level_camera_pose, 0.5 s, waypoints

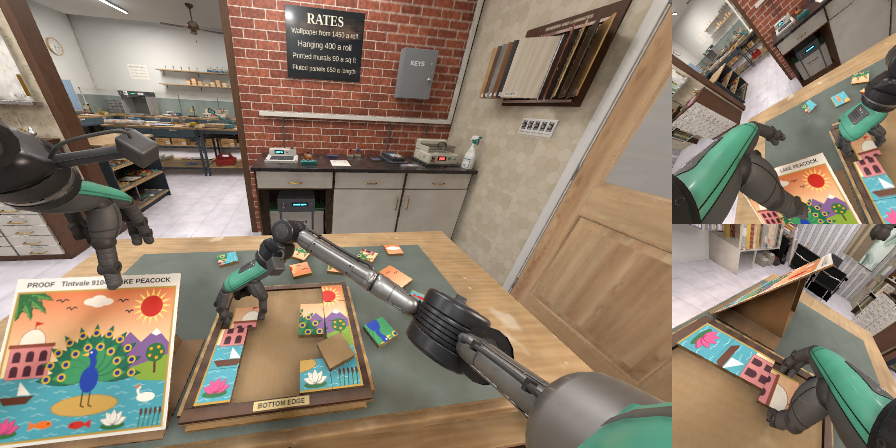R -184 429 349, 1 99 -17, -99 -1 -12, 54, tips 15 13 125, 24 82 126, 6 82 125, -10 42 57, -22 41 52. L -301 216 276, 0 100 -1, 36 -1 -93, 94, tips 15 8 124, 23 -102 125, 7 -101 125, -10 -40 66, -21 -39 59. Base. Camera 465, 2 47 88, 100 -5 0
R454607337501599483401499488054t500500500i500500500m500500500r500500500l500500500 L425554319500600499536499407094t500500500i500500500m500500500r500500500l500500500 B500500500

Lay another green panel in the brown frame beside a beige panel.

R452606337487597481402484488066t500493500i500506500m500506500r500499504l500497504 Lt499500500m500501501
